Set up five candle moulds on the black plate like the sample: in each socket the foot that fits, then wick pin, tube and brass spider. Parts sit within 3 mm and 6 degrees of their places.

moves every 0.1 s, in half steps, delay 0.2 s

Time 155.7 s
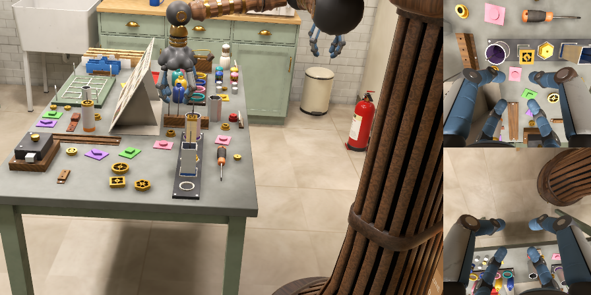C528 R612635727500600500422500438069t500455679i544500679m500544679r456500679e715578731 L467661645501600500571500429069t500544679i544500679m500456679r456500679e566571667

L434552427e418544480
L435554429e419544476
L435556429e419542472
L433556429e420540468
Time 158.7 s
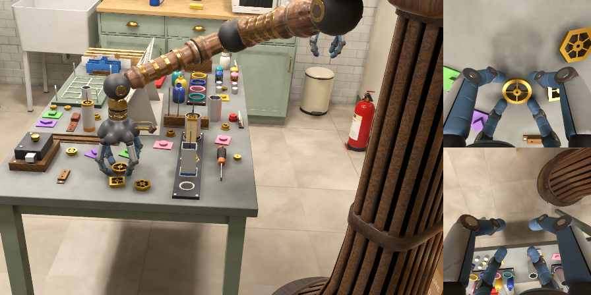C528 R612635727500600500422500438069t500455679i544500679m500544679r456500679e715578731 L428707603500600500571500429069t500545679i544500679m500456679r456500679e518602642

hold
hold
hold
L502498500
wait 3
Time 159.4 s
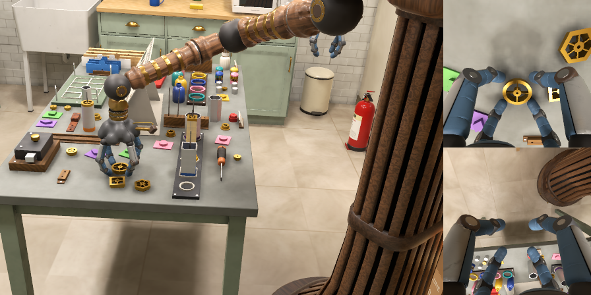C528 R612635727500600500422500438069t500455679i544500679m500544679r456500679e715578731 L428707604500600500571500429069t500545679i544500679m500456679r456500679e518602643

Lt500494500i494500500m500506500r506500500
Lt500489500i489500500m500511500r512500500
Lt500498499i496500499m500504499r505500499
Lt500493497i489500496m500511496r511500496
Lt500490495i484500493m500516493r517500492
Lt500486495i480500492m500520492r520500491
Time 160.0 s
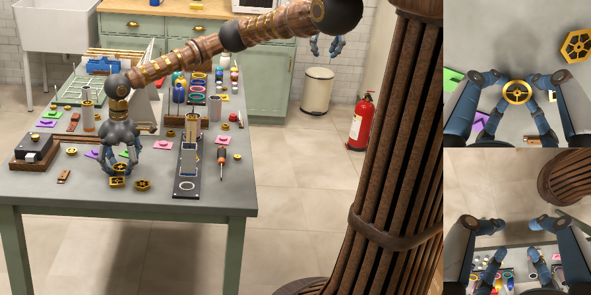C528 R612635727500600500422500438069t500455679i544500679m500544679r456500679e715578731 L428707604500600500571500429055t500538678i537500678m500463678r463500679e518602643

L502486498m500518492e499488504
L502462500r519499492e502476512
L507434507e511466521
L519410515e523456531
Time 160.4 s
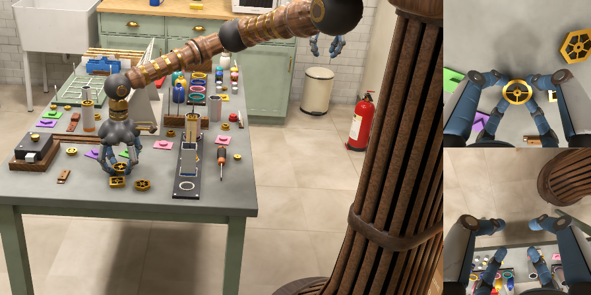C528 R612635727500600500422500438069t500455679i544500679m500544679r456500679e715578731 L429704604500600500571500429051t500536678i535500678m500465677r465501678e518599644

L530402528e536450539
L542408540e545450542
L552420551e559454544
L557430558e569456542
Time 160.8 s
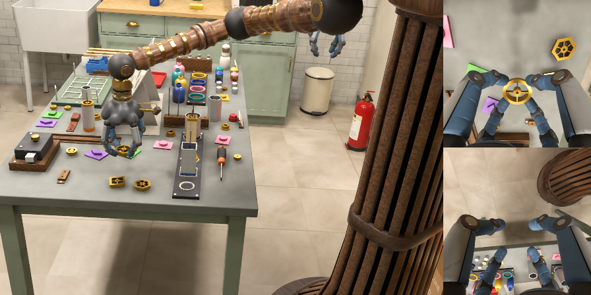C528 R612635727500600500422500438069t500455679i544500679m500544679r456500679e715578731 L435684610500600500571501429051t500536678i535500678m500465677r465500678e526588653

L564438563e574462537
L569448566e582466534
L569456570e583468530
L569460570e587472525
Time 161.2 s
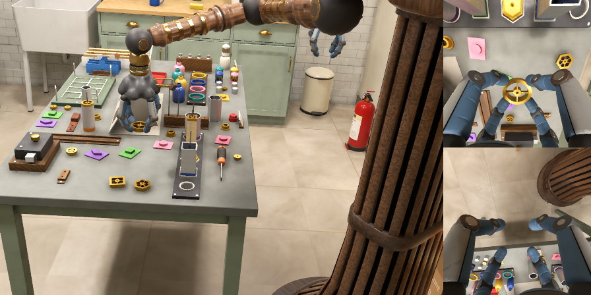C528 R612635727500600500422500438069t500455679i544500679m500544679r456500679e715578731 L446672622499600500571501429051t500536678i535500678m500465677r465500678e544580662

L572464572e584474520
L574468572e585474515
L572470572e585472511
L572472572e580478506
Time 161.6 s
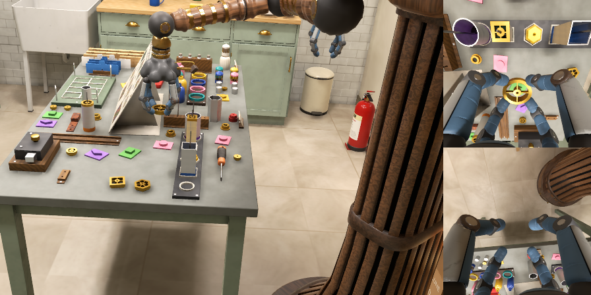C528 R612635727500600500422500438069t500455679i544500679m500544679r456500679e715578731 L464663641499600500571500429051t500536678i535500678m500465677r465500678e563573667

L574478574e581482502
L574486572e577484499
L562500559e562492497
L540520538e538506496
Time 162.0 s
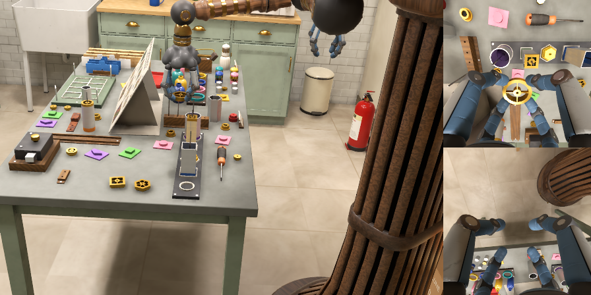C528 R612635727500600500422500438069t500455679i544500679m500544679r456500679e715577731 L478658656500600500571500429051t500536678i535500678m500465677r465500678e582569667

L519524519
L505512505
Li481499492
hold
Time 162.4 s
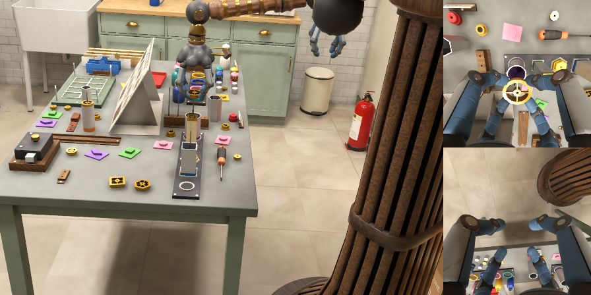C528 R612635727500600500422500438069t500455679i544500679m500544679r456500679e715578732 L486662664500600500571500429051t500536678i535500678m500465677r465500678e588570667

hold
hold
L500506500
L498516502
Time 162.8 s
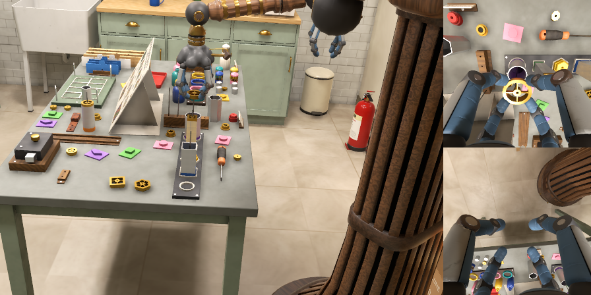C528 R612635727500600500422500438069t500455679i544500679m500544679r456500679e715578731 L486662664500600500571500429051t500536678i535500678m500465677r465500678e588570667

L498522500
L497524496
L499528494
L501532494
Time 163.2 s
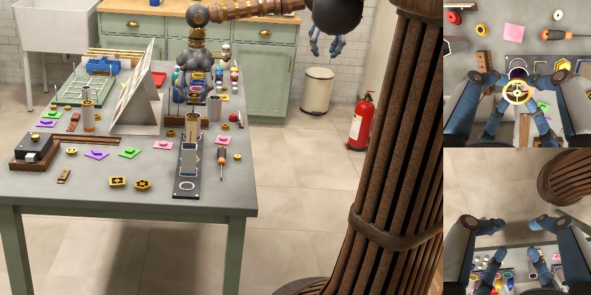C528 R612635727500600500422500438069t500455679i544500679m500544679r456500679e715578732 L486666665500600500571500429051t500536678i535500678m500465677r465500678e587573667

L501534496
L499536494e493520497
L499536494e491518497
L499534494e493518497
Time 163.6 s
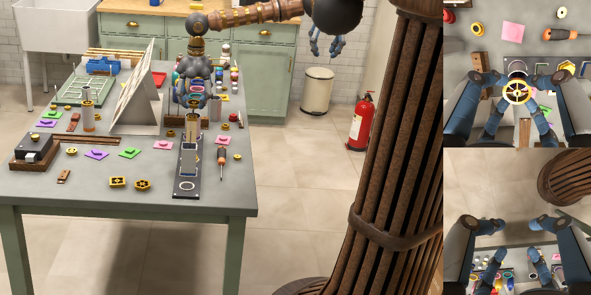C528 R612635727500600500422500438069t500455679i544500679m500544679r456500679e715578731 L486674664500600500571500429051t500536678i535500678m500465677r465500678e586577666

L501526494e493518497
L499514496e498510498
L500510498e496510499
L500510498e496508499
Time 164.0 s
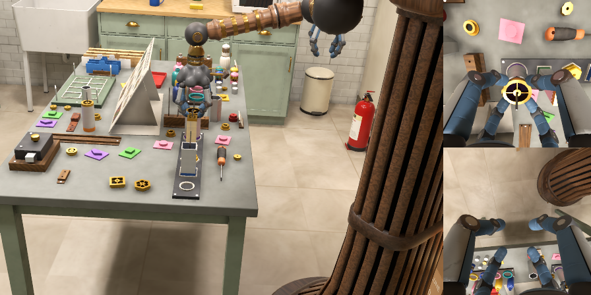C528 R612635727500600500422500438069t500455679i544500679m500544679r456500679e715578731 L486680664500600500571500429051t500536678i535500678m500465677r465500678e586581665

Le498502500
hold
hold
hold
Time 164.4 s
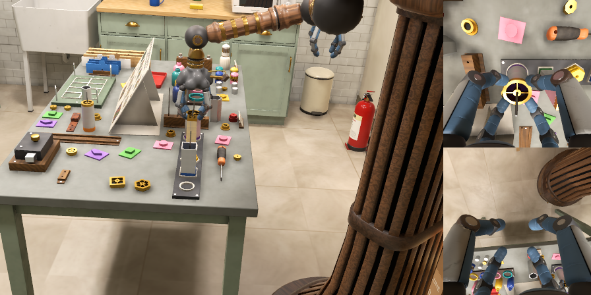C528 R612635727500600500422500438069t500455679i544500679m500544679r456500679e715578731 L486682664500600500571500429051t500536678i535500678m500465677r465500678e585581665

L500500498t500491497i485500494m500513495r514500495
Lt500497499i495500498m500505498r505500498
L502498498t500501500i501500500m500499500r499500500
L502494498t500501500i501500500m500499500
